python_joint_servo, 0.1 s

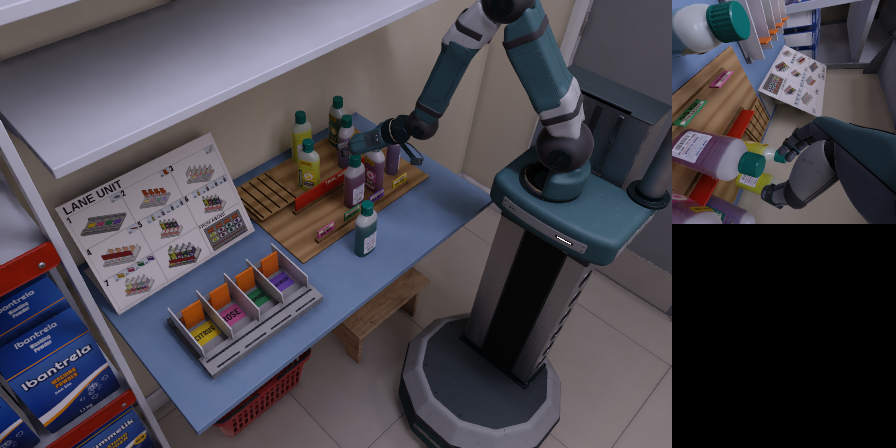R joints 70 27 138 -42 -60, 209 -470 1076, -32 -65 -69, 90 -44 0, 47, tips 15 16 125, 21 78 125, 5 78 125. Torso joints 796. Base. Camera 1068 343 2022, -48 -50 -72, -72 69 1
arm.servo_j([1.219, 0.471, 2.411, -0.727, -1.045])
arm.gripper.move(0.047)
arm.move_thumb(0.015, 0.016, 0.125)
arm.move_index(0.021, 0.078, 0.125)
arm.move_middle(0.005, 0.078, 0.125)
torso.move(0.796)
base.move(0.000, 0.000, 0.000)

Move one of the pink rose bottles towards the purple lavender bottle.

arm.servo_j([1.219, 0.503, 2.405, -0.751, -1.045])
arm.gripper.move(0.040)
arm.move_thumb(0.015, 0.023, 0.125)
arm.move_index(0.021, 0.073, 0.125)
arm.move_middle(0.005, 0.073, 0.125)
